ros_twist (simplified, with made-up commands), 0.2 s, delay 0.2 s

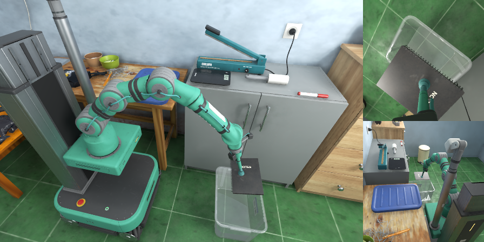R 788 89 440, 32 4 -95, -72 66 -22, 0. Camera 597 -553 1321, -16 74 -65, 98 21 0

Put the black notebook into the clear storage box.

twist: {linear: {x: 0.004, y: -0.004, z: -0.033}, angular: {x: 0.00, y: 0.00, z: 0.00}}
gripper: {position: 0.000}
